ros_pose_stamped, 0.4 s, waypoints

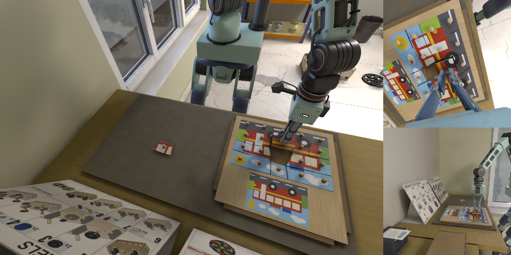R 414 303 73, 1 1 -100, -99 11 -1, 11. Base. Camera 825 151 576, -57 -25 -78, -32 94 -7
pose: {position: {x: 0.4140, y: 0.3033, z: 0.0726}, orientation: {x: -0.669, y: 0.743, z: 0.000, w: 0.005}}
gripper: {position: 0.0105}
base: {forward: 0.0000, left: 0.0000, turn_left: 0.000}

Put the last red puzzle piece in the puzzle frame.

pose: {position: {x: 0.4132, y: 0.3051, z: 0.0629}, orientation: {x: -0.659, y: 0.753, z: 0.003, w: 0.008}}
gripper: {position: 0.0000}
